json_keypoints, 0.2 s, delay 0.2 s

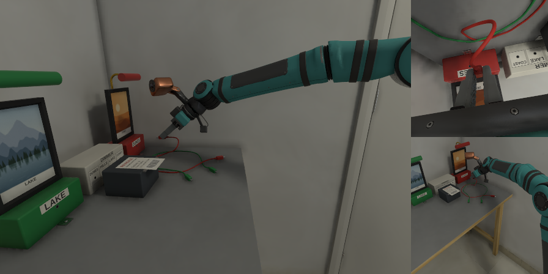R 998 0 98, 69 31 -65, -41 91 0, 12. Camera 507 595 308, 45 -85 -28, -89 -46 -2
{"arm": {"points": [915.2, -37.8, 175.9, 1004.6, -14.9, 97.5, 991.4, 14.2, 97.5]}}

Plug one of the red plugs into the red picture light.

{"arm": {"points": [975.8, -33.2, 122.1, 1065.1, -8.5, 45.1, 1057.7, 10.1, 45.2]}}
